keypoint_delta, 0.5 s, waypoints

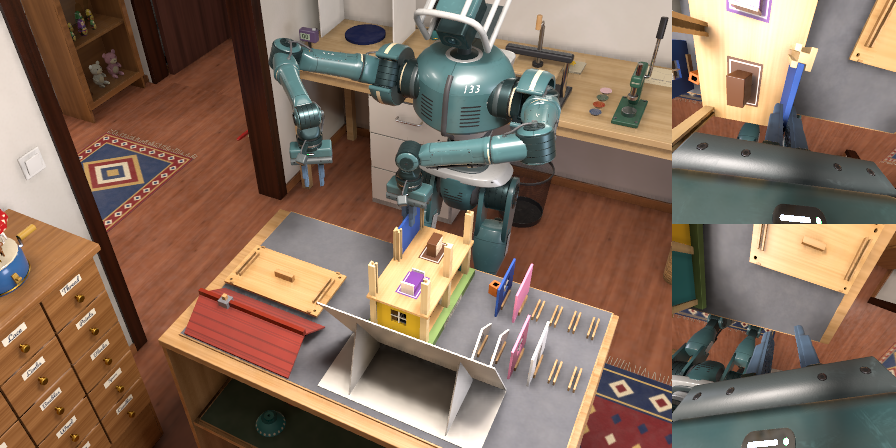R -134 1133 1515, 0 100 0, -100 0 0, 30. L 118 1190 1396, 0 100 0, -87 0 49, 5. Base. Camera 1419, -4 65 76, 100 6 0

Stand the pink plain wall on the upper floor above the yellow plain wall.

L500500500483500510517500490 B500500500
